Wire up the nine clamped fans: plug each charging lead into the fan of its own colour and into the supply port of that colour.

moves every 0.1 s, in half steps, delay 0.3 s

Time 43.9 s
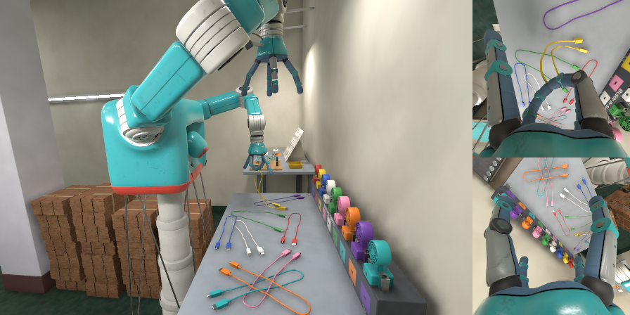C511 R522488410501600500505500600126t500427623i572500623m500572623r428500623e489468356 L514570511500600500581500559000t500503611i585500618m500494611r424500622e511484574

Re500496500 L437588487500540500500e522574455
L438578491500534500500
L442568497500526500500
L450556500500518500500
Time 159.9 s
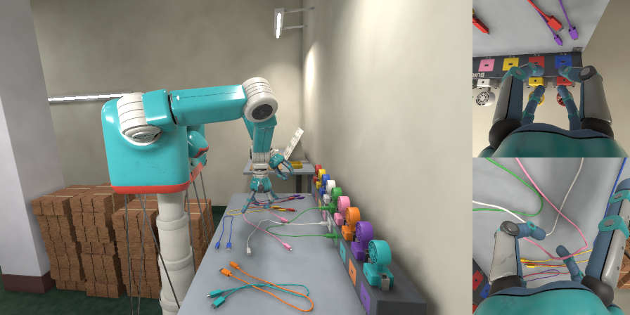C511 R519593469500600500434500575027t500480611i596500609m500520611r405500610e512491416 L560583540562577484465545582035t500524623i524500623m500476623r476500623e501488591

R504482390500468500500t500506496i499500500m500490493r499500499e484474407
R504480390498468501500t500502500i501500499m500498500r498500498e477478405
R504482392498468501500t500506496i499500500m500489493r499500499e472482408
R506484389500468500500t500499502i502500498m500502503r497500498e464480411
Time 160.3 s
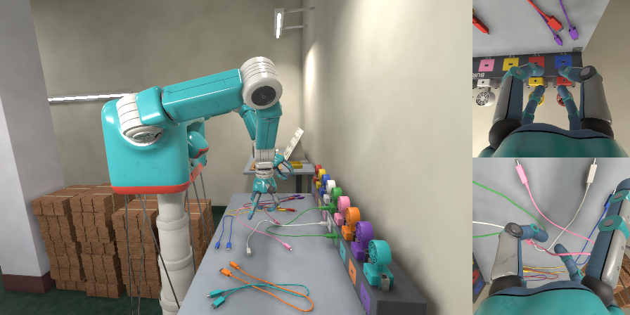C511 R520588445500600500419500559018t500484611i596500609m500516611r406500610e512483395 L560583540562577484465545582035t500524623i524500623m500476623r476500623e501488591

R506486391500468500500t500505497i501500499m500492495r499500499e459482414
R506488391500468500500t500498503m500505504r497500497e453502408
R508490391500468500500r498500498e445512404
R509494388500470500500i503500497e442512415
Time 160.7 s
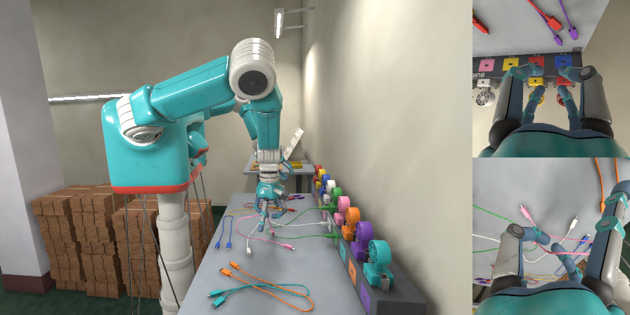C511 R521584421500600500407500538006t500489608i593500612m500508607r406500611e505478375 L560583540562577484465545582035t500524623i524500623m500476623r476500623e501488591

R510496390500472500500e440520422
R509496395500474500500e441518432
R509498399498476501500i506500495
R509498414497480499500
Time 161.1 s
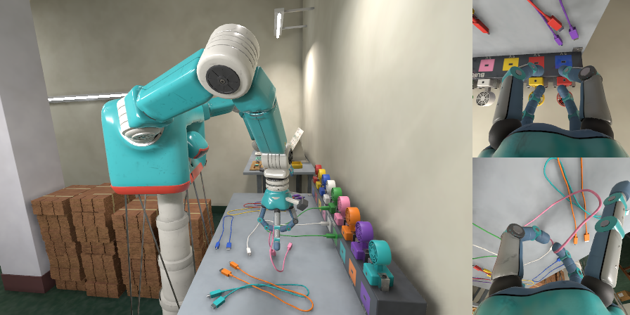C511 R523583394500600501401500513012t500487611i592500612m500512611r404500608e490480350 L560583540562577484465545582035t500524623i524500623m500476623r476500623e501488591

R505498436499488498500i503500497
R502496466500494500500i502500498
R501496489
Ri503500497
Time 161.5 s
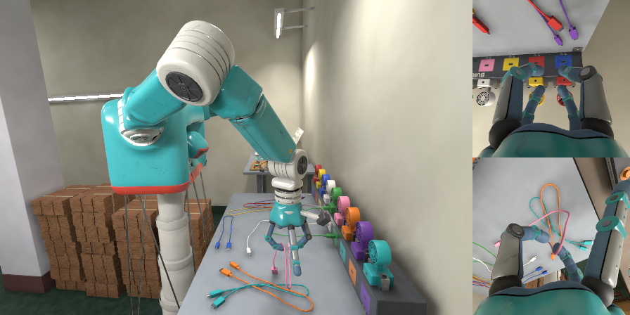C511 R525583376500600500400500498013t500487611i595500610m500513611r404500608e482482343 L560583540562577484465545582035t500524623i524500623m500476623r476500623e501488591

hold
R498498501
Ri502500498
hold
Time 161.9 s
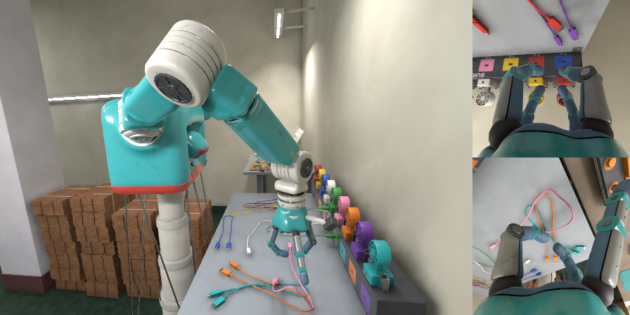C511 R525583371500600500400500496013t500487611i594500610m500513611r404500608e480482341 L560583540562577484465545582035t500524623i524500623m500476623r476500623e501488591

hold
R497498497500516500500t500495500m500505500
R498498492500532500500i502500498
R497498490500542500500
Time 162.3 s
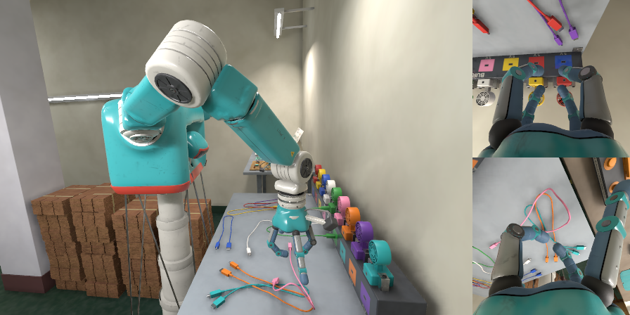C511 R525583371500600500400500496013t500487611i594500611m500513611r404500608e480482341 L560583540562577484465545582035t500524623i524500623m500476623r476500623e501488591

R497498490500548500500m500502500
R496500489500554500500i502500498e491506492
R496500489500558500500e491506492
R496500489500564500500e494504495
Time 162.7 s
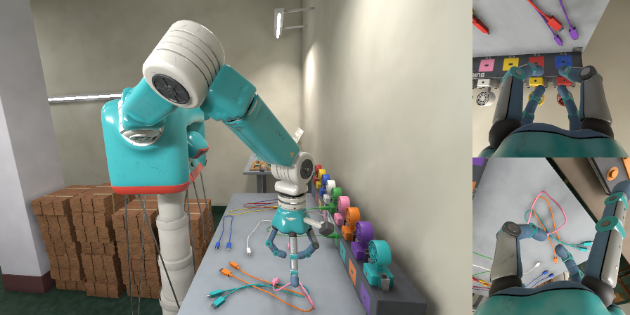C511 R525583370500600500402500520022t500482611i593500611m500517611r404500608e479482341 L560583540562577484465545582035t500524623i524500623m500476623r476500623e501488591

R496498489498568501500i502500498
R496500489498572501500
R496500487499576498500i502500498
R494502487499574498500i502500498
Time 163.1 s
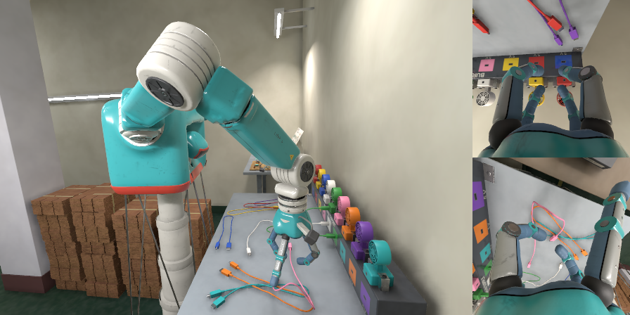C511 R525583367500600500421499561023t500482611i592500612m500518611r404500608e478483339 L560583540562577484465545582035t500524623i524500623m500476623r476500623e501488591

R495502489500570500500
R498502492500564500500e503496503
R500504492500560500500i504500497
R498506494500554500500
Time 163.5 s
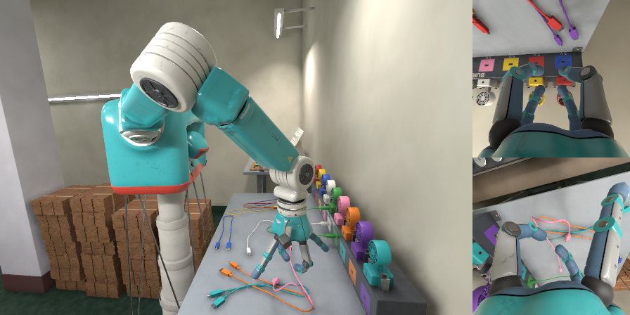C511 R524584364500600500471500596023t500482611i590500614m500518611r404500608e476484338 L559583540562577484465545582035t500524623i524500623m500476623r476500623e501488591

R496508495500548500500e496516493
R497508497500540500500i503500497e498518494
R497510499500532500500i503500497
R501504502500518500500i503500497
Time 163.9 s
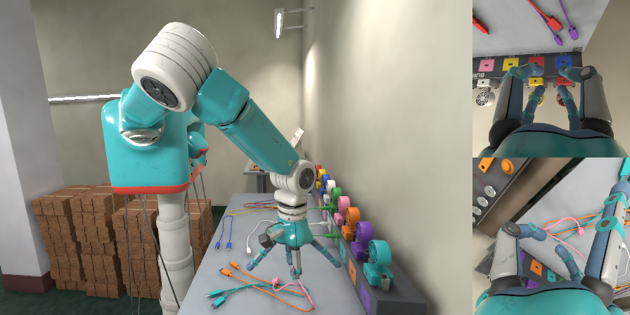C511 R524586363500600500512500599023t500482611i593500611m500518611r404500608e476485338 L560583540562577484465545582035t500524623i524500623m500476623r476500623e501488591

Ri502500498
R498498501
hold
R498502501i502500498
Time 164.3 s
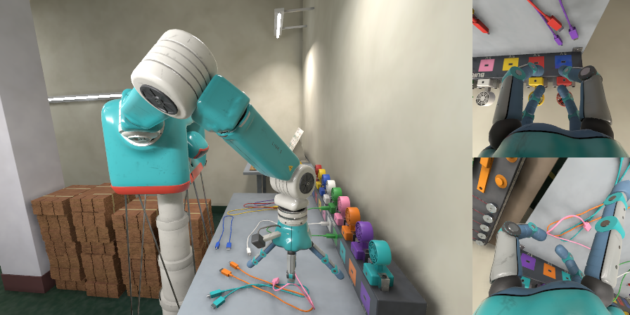C511 R524588363500600500527500596023t500482611i593500611m500518611r404500608e476486338 L560583540562577484465545582035t500524623i524500623m500476623r476500623e501488591

R498520501i504500496
R500538500
R500544500
R500536500
R498520501
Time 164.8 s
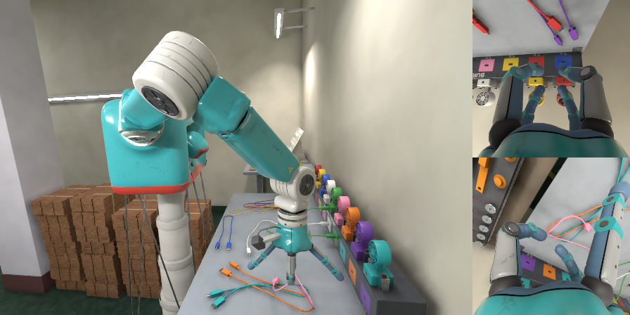C511 R524590363500600500527500596023t500482611i592500613m500518611r404500608e477487338 L559583540562577484465545582035t500524623i524500623m500476623r476500623e501488591

hold
R498498501
Rt500504500m500496500
Rt500505500m500495500
